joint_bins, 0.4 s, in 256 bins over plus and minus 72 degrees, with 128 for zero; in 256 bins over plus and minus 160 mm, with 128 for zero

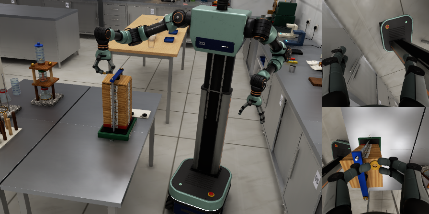R joints 18 62 90 61 -108 73, 453 -548 431, -1 0 -100, 28 -96 0, 15, tips 0 -18 130, 12 13 131, -12 14 131. L joints -59 23 137 12 -77 92, 126 282 207, 0 0 -100, -27 -96 0, 126, tips 0 75 145, 12 -74 147, -12 -74 147. Torso joints 891. Base. Camera 1870 418 1085, -82 -35 -45, -41 91 4

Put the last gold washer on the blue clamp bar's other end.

125 129 133 130 129 132 0 128 128 128 128 128 128 128 128 128 129 129 128 129 128 128 255 128 128 128 128 128 128 128 128 128 128 128 128 128
